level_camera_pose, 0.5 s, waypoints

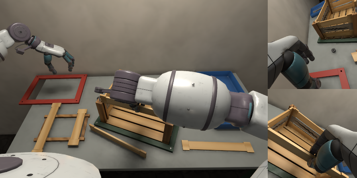R -1 555 452, 5 100 -1, 35 0 94, 3, tips 21 44 153, 29 68 154, 6 67 155. L -408 562 727, 0 100 0, -95 0 -32, 60, tips 22 -18 154, 30 -98 155, 6 -98 155. Base. Camera 764, -2 71 71, 100 3 0
R500639363505600499535500594003t500500500i500500500m500500500 L398641432500600500405500468060t500500500i500500500m500500500 B500500500

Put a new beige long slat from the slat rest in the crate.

R499641363503600500532499595000t501516495i500489496m500494498
